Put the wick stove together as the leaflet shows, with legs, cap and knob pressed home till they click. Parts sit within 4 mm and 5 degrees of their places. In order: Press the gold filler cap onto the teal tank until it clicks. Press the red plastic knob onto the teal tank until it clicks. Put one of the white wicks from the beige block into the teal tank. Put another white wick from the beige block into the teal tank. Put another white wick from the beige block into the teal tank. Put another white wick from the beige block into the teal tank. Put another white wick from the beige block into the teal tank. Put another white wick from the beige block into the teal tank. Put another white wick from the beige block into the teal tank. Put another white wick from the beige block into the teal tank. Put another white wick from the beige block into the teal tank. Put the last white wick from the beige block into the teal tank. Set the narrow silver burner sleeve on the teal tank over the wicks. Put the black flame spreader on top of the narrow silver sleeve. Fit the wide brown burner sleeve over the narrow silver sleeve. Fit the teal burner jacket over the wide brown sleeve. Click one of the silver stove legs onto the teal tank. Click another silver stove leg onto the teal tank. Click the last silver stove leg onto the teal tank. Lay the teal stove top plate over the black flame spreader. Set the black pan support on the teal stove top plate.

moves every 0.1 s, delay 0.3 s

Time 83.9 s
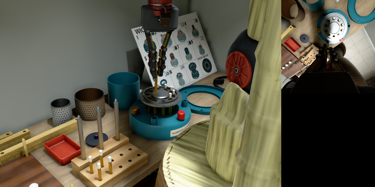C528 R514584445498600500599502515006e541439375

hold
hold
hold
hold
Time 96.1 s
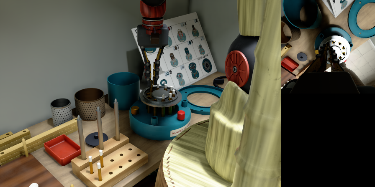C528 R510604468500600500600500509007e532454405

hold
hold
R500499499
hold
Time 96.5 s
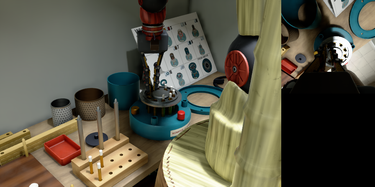C528 R510607468500600501600500509014e531455407

hold
hold
hold
R501498498
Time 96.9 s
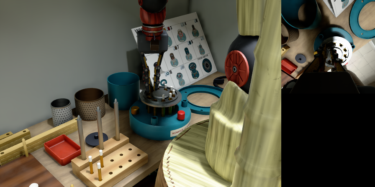C528 R510607468500600501600500509014e531455407

R501497498
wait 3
R500488498500500500504
R499477497
R496470489500498500500
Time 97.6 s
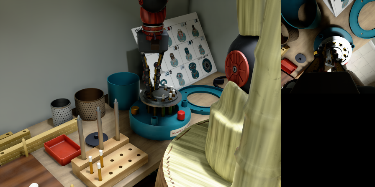C528 R510607468500600501600500509014e531455406

R492470479500495500500
R486471469500492500500
R481474461499491500500
R479479457499490500500
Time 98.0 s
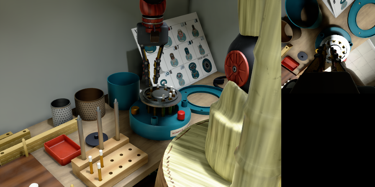C528 R509600466500600501599500510014e532451401

R479482455499489500500
R479485454499488500500
R479487454499488500500
R479490454499489500500
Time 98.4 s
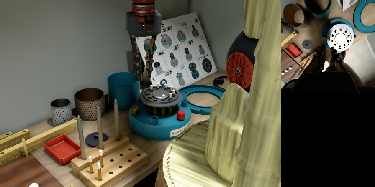C528 R503590453500600501598500521018e533443385

R478493453498489500500
R478497453498488501500
R478502453498488501500
R479508454498489501500
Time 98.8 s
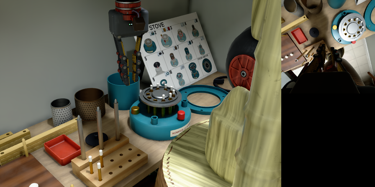C528 R492583431500600502592499539018e535439371

R480515456499489501500
R484525463499490501500
R487534471498493501500
R492541481498496501500
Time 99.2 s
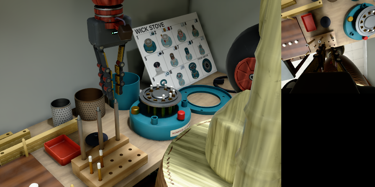C528 R483584411500600501584499554018e536438364

R496541491499497501500
R500533496
R502522499
R503511499
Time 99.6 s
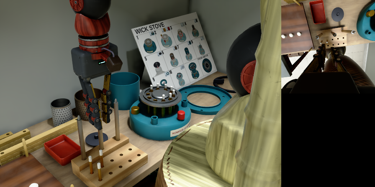C528 R476598398501600500578499563018e525442367

R502503500
hold
hold
hold
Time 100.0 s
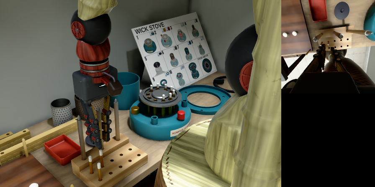C528 R476609398500600500577500564018e518447372

hold
R502499501
hold
R502499501
hold
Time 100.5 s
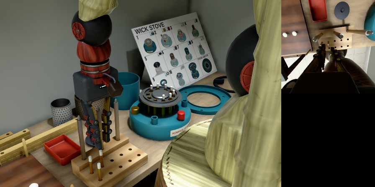C528 R476609398500600500577500564018e517447372

hold
R501510501
R500520501
R500523501
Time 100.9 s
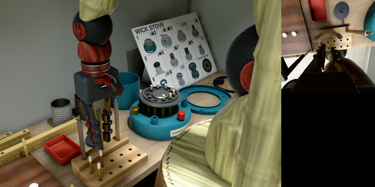C528 R476609398500600500577500564018e517447372

R501519500500500500482
R502511499
hold
R502499500
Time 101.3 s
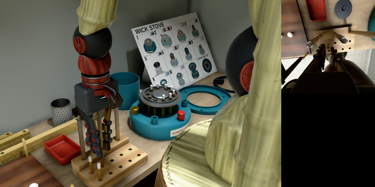C528 R476618398500600499577500564018e511452376

hold
hold
hold
hold
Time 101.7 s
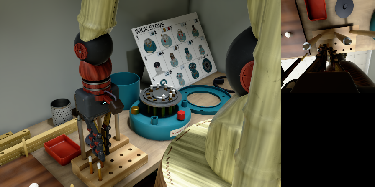C528 R476620398500600500577500564007e509454377

hold
R501487500
R502474500
R502464500
R503462501
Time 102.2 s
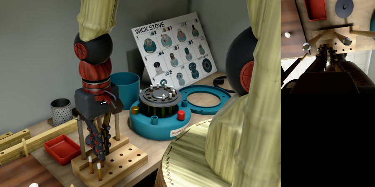C528 R476620398500600500577500564006e509454377

R508462507
R516464514
R524466523
R530469531
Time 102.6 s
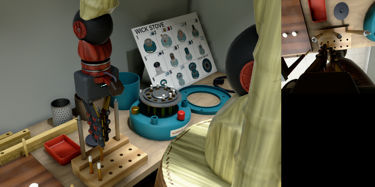C528 R477607398499600500577500564006e520446371

R533474537
R532477541501500499500
R529481544
R527485546
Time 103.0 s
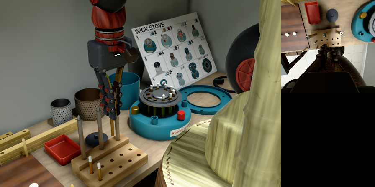C528 R485593407499600499577502564006e534440366

R525489548
R523492549
R520496551
R517499552
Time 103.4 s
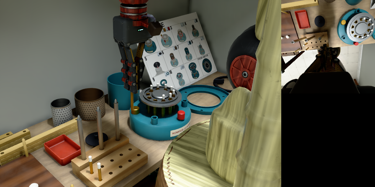C528 R497584425498600499576502564006e539438368

R513504550
R509508546502500500500
R505511534
R502511520
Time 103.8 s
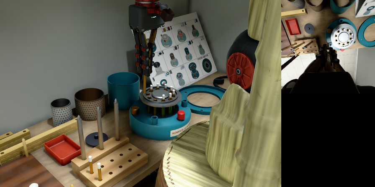C528 R506583447499600499576502564006e537441380

R501507508
hold
hold
hold
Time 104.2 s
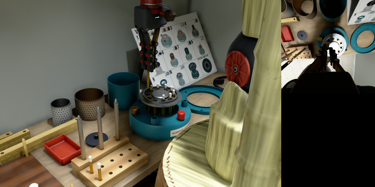C528 R508587462499600499576501564006e535445392

hold
R500499499
R499499498
hold
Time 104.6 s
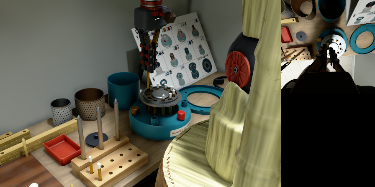C528 R508588463499600500576501564006e535446392

hold
hold
R501505498
R502511498
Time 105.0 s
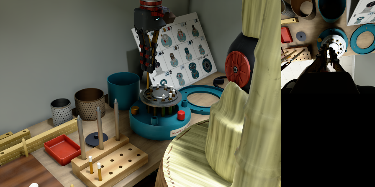C528 R508588463499600500576501564006e535446392

R501511499
R500507499
R500506498
R501509498
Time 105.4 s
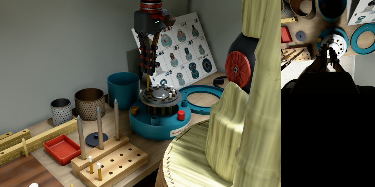C528 R508590462499600500576501564006e534447394

R501518499
R500526499
R500525499
R500519499501500500510
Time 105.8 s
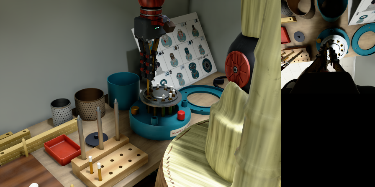C528 R508595463499600500576501564006e533448396

R501510498501500500507
R500503498
hold
hold
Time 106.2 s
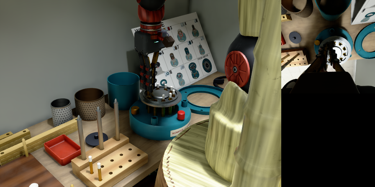C528 R508606463499600500577501564006e531453403

hold
hold
hold
hold
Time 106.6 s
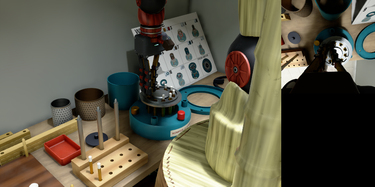C528 R508607462499600501576500564014e531454403

hold
hold
R501498498
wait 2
R500498499
hold
R500497499500500500504
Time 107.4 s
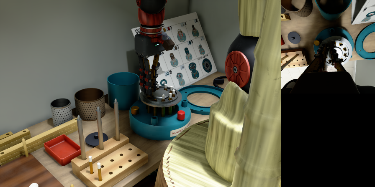C528 R508607462499600501576500564014e531454403

R500488499
R500478497
R497473489
R493472479500499500500
R487475468
R483478459499499500500
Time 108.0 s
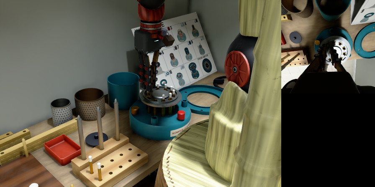C528 R508603462499600501576500564015e532451400

R481483454499498500500
R481486453
R481490451499499500500
R481492451499498500500
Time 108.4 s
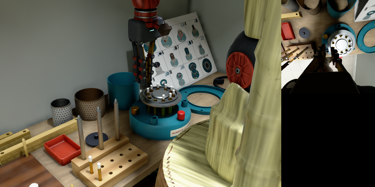C528 R503592450499600501576500565018e533444387

R481495452
R481498452
R481501451498498501500
R481503452
